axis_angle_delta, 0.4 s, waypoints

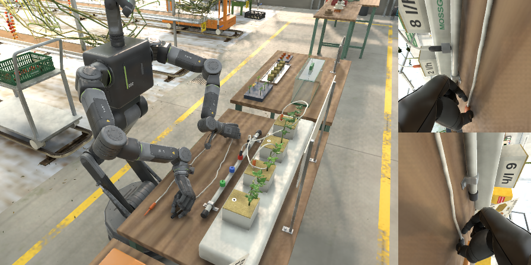R 496 -356 12, -16 -75 -64, 98 -21 0, 11, tips 14 29 124, 15 66 126, 6 44 74, -10 40 66, -21 39 60. L 490 228 12, -11 76 -64, -99 -15 0, 10, tips 15 -29 124, 15 -65 125, 6 -44 74, -10 -40 66, -22 -39 60. Base. Camera 953 -1012 917, -40 73 -56, 88 47 -1

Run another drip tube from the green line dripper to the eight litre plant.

right position: 0.0 0.0 -0.1; rotation: 0.83 0.55 0.09 0.2; gripper: 0.0; thumb: 0.1 0.7 0.0; index: 0.1 -0.8 0.0; middle: 0.0 0.0 0.0; ring: 0.0 -0.1 0.0; little: 0.1 0.0 -0.1
left position: 0.0 0.0 0.0; rotation: -0.95 -0.29 -0.10 0.3; gripper: 0.1; thumb: 0.0 -0.6 0.0; index: 0.1 0.8 0.0; middle: 0.0 0.0 -0.1; ring: 0.0 -0.2 -0.1; little: 0.0 0.0 0.0
base: 0.0 0.0 0.0
